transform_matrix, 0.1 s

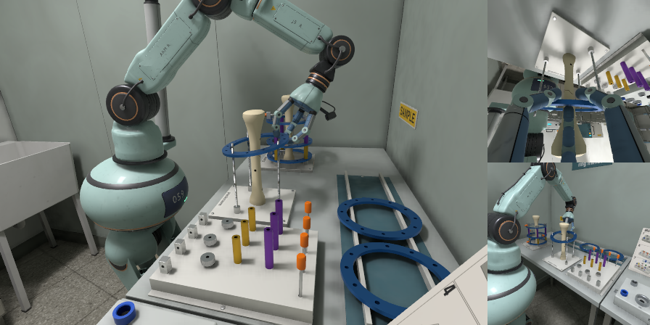R 436 29 170, -50 -28 -82, 7 -96 29, 26, tips 0 -22 147, 18 10 147, -18 10 147. Base. Camera 544 -685 349, -29 90 -33, 96 29 -6
matrix: 0.863 0.074 -0.500 0.436 -0.082 -0.955 -0.284 0.029 -0.499 0.286 -0.818 0.170; gripper: 0.026; thumb: 0.000 -0.022 0.147; index: 0.018 0.010 0.147; middle: -0.018 0.010 0.147
base: 0.000 0.000 0.000

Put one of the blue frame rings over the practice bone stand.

matrix: 0.863 0.075 -0.500 0.436 -0.082 -0.955 -0.284 0.030 -0.499 0.286 -0.818 0.147; gripper: 0.025; thumb: 0.000 -0.020 0.147; index: 0.018 0.011 0.147
